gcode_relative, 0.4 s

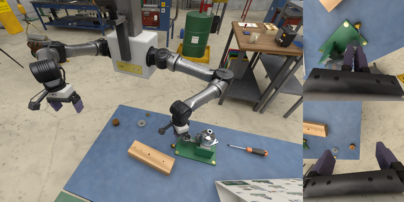R 604 24 362, 4 7 -100, 26 -96 -5, 94. L 405 468 155, -1 4 -100, -74 -67 -2, 8. Base. Camera 835 527 787, -65 -31 -69, -41 91 -2

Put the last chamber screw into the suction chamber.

T2 G91 G1 X-42.0 Y68.0 Z18.1 A-0.3 B1.6 C-28.9 S0.0
